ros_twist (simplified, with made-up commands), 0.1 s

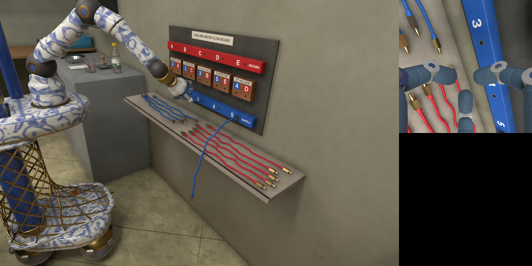R 617 -321 928, 75 14 -65, 53 -72 45, 22, tips 0 -20 132, 16 9 132, -17 10 133. Base. Camera -50 -1236 1314, 56 69 -46, 79 -61 4

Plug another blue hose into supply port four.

twist: {linear: {x: -0.007, y: 0.229, z: -0.017}, angular: {x: -0.17, y: 0.07, z: 0.40}}
gripper: {position: 0.024}
thumb: {thumb_x: 0.000, thumb_y: 0.000, thumb_z: 0.000}
index: {index_x: 0.000, index_y: 0.000, index_z: 0.000}
middle: {middle_x: 0.000, middle_y: 0.000, middle_z: 0.000}
cmd_vel: {linear: {x: 0.000, y: 0.000}, angular: {z: 0.00}}
